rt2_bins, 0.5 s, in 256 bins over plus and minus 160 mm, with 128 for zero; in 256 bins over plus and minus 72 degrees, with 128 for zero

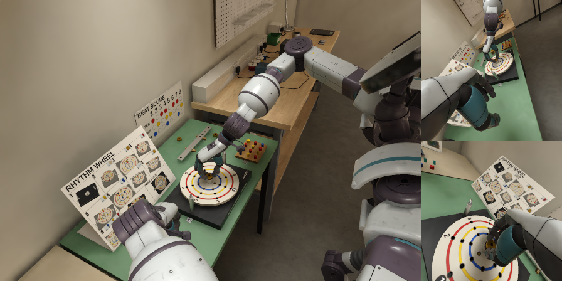R 676 -7 101, 0 -1 -100, 83 55 -1, 16, tips 22 41 152, 34 79 154, 8 77 154. L 597 388 215, 1 0 -100, -42 91 0, 42, tips 22 -27 153, 34 -89 154, 9 -89 154. Base. Camera 246 748 923, 39 -70 -60, -89 -46 -4

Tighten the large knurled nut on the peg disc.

0 127 130 128 129 127 40 252 128 128 128 128 128 128 128 128 128 128 128 128 128 128 128 164 128 128 128 128 128 128 128 128 128 128 128 128
